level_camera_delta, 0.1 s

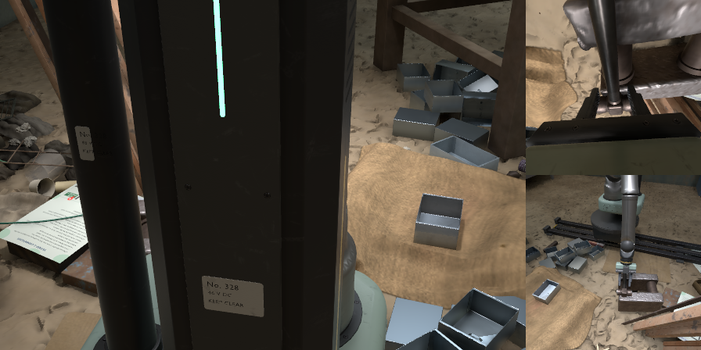R -84 791 1208, 1 88 48, -100 0 2, 46. Base. Camera 951, -1 51 86, 100 2 0

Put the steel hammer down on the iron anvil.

R500470483500500500500
